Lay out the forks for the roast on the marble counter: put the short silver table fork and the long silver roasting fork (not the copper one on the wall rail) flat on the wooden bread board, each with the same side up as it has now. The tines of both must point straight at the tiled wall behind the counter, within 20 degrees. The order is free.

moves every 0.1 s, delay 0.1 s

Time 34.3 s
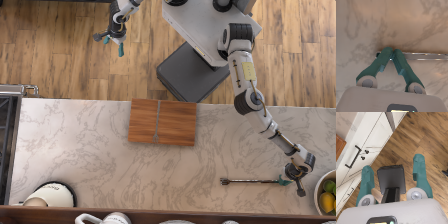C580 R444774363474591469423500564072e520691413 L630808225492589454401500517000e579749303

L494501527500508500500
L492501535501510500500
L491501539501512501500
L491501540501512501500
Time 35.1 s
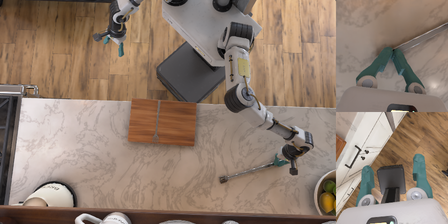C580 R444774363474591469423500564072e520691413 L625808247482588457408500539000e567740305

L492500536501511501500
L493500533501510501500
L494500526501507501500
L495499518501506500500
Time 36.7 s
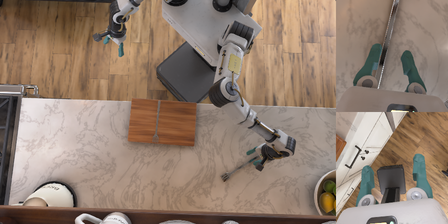C580 R444774363474591469423500564072e520691413 L596803251465591478447499585036e553736308

L500499501
hold
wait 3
L500497502
hold
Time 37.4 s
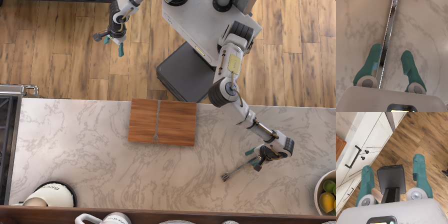C580 R444774363474591469423500564072e520691413 L595804251464591478448500585036e553736308

hold
L501499502
hold
hold
L500499500
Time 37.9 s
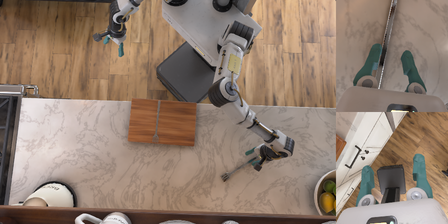C580 R444774363474591469423500564072e520691413 L595804251464591478448500585036e553736308

L500500498
L501502497500501500500
L501502496
L501502496
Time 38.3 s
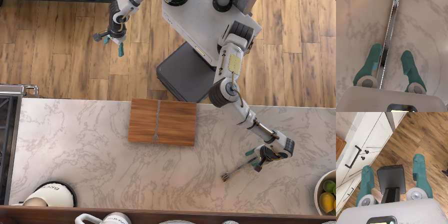C580 R444774363474591469423500564072e520691413 L595804250464591479448500586036e553737308

L501501496
L502502496
L502502496
L501503496
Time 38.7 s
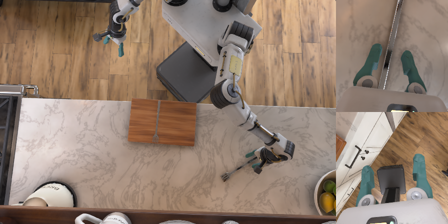C580 R444774363474591469423500564072e520691413 L596805248464591479449500586036e555738307

L501503498
L500504500
L500505502
L500505502
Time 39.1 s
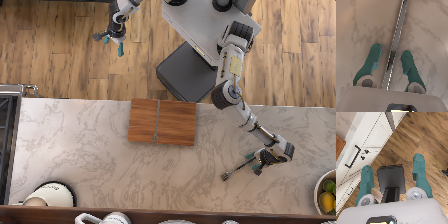C580 R444774363474591469423500564072e520691413 L596807247464591479449500586036e556739307

L500505502
L500505501
L500505501
L500499501
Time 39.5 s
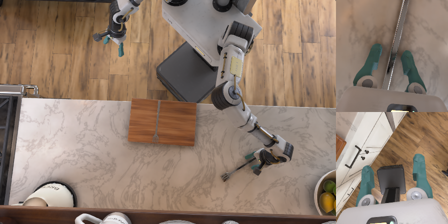C580 R444774363474591469423500564072e520691413 L596809247464591479449500586036e556740306

hold
hold
hold
hold
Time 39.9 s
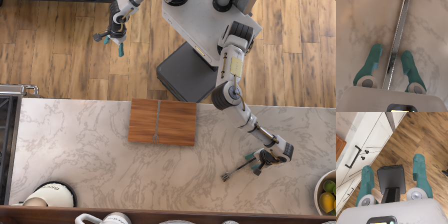C580 R444774363474591469423500564072e520691413 L596809247464591479449500586036e556740306

hold
L500500502500500500464
hold
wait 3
L500500501
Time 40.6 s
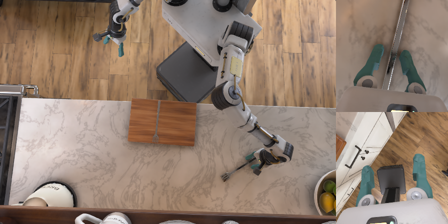C580 R444774363474591469423500564072e520691413 L596809247464591479449500586018e556740306

hold
hold
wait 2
L497489502
L492477505500499500500
